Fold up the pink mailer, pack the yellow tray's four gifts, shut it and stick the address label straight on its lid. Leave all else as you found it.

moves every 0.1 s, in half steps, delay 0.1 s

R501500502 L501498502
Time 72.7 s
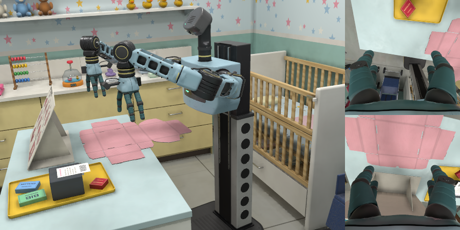C519 R411601643500600500547500411112t519434631i519566631m481566631r481434631e441578706 L462598549500600500453500588112t519566631i519434631m481434631r481566631e531575547

B499495496
B496483487
L501498507 B493468475
R498500517 B489455465
B487448459
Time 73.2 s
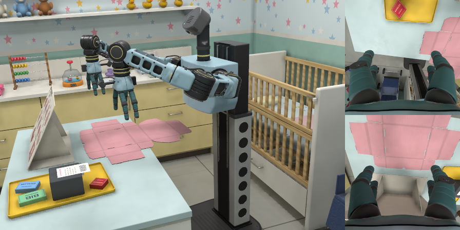C519 R407601663500600501541501409112t519434631i519566631m481566631r481434631e441578725 L452598565500600501459499591112t519566631i519434631m481434631r481566631e521575560

B487447459
B489454464
B492466473
B496482486
hold
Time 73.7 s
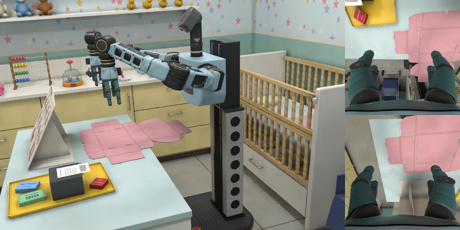C519 R402601701500600499531499405112t519434631i519566631m481566631r481434631e443578754 L436597599500600499469501595112t519566631i519434631m481434631r481566631e506575583

hold
R504498495
hold
hold
hold
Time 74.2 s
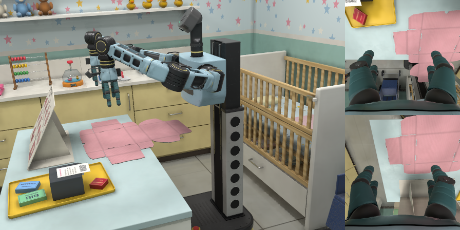C519 R403601700500600500530500405112t519434631i519566631m481566631r481434631e443578756 L437598598500600500469500595112t519566631i519434631m481434631r481566631e505575585

hold
hold
R503496500 L503498500
R502488503e500488497 L502488503e497488502
R502472503e500472497 L502470503e497472502
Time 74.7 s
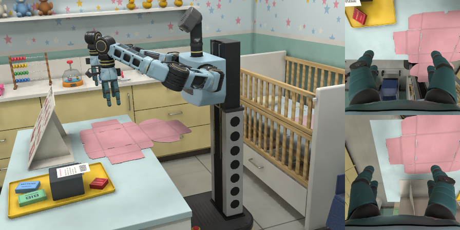C519 R403601700500600500530500405112t519434631i519566631m481566631r481434631e443578756 L437598598500600500469500595112t519566631i519434631m481434631r481566631e505575585

R502452503e499456496 L504452502e495456504
R503436500e499444493 L503436500e495444506
R503434500e499440493 L503434500e494440505
R503434500e499438493 L501432502e494438505
R503436500e499438496 L501436502e495438504
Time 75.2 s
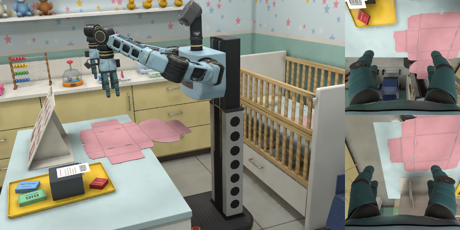C519 R403591700500600500530500405112t519434631i519566631m481566631r481434631e444570756 L437588598500600500469500595112t519566631i519434631m481434631r481566631e505567585

R503438500e499438496 L501438502e497438502
R503442500e499440498 L503444500e498440501
R503454500e498448501 L503454500e500448497
R502472503 L504470502
R502486503
